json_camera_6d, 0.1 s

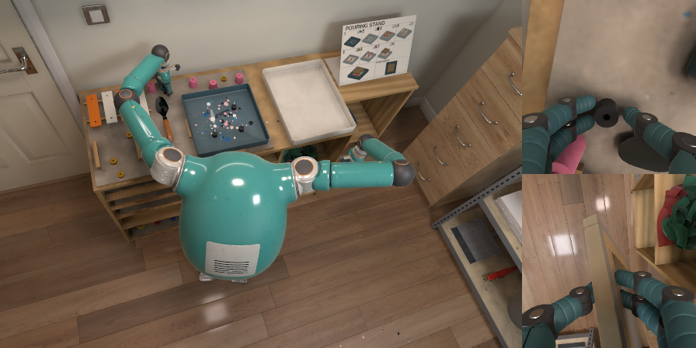R 406 -25 1758, -13 45 89, -25 -88 41, 9, tips 0 -13 144, 12 13 145, -12 12 146. L -448 -394 1770, -13 46 88, 54 77 -32, 28, tips 0 23 145, 12 -22 147, -12 -22 147. Base. Camera 1476, 13 -45 -88
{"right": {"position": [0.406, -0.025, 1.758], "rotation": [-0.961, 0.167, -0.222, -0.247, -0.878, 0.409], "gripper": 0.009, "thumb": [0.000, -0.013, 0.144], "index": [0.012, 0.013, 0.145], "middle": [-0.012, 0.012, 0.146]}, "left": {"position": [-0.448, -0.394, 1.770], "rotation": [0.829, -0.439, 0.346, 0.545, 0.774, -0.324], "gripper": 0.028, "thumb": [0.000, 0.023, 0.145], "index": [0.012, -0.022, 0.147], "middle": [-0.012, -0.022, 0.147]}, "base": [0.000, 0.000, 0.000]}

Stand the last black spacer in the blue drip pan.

{"right": {"position": [0.406, -0.025, 1.758], "rotation": [-0.961, 0.168, -0.220, -0.247, -0.879, 0.408], "gripper": 0.000, "thumb": [0.000, 0.006, 0.135], "index": [0.012, -0.007, 0.136], "middle": [-0.012, -0.002, 0.139]}, "left": {"position": [-0.448, -0.394, 1.770], "rotation": [0.829, -0.440, 0.346, 0.545, 0.774, -0.323], "gripper": 0.021, "thumb": [0.000, 0.018, 0.145], "index": [0.012, -0.017, 0.147], "middle": [-0.012, -0.016, 0.147]}, "base": [0.000, 0.000, 0.000]}
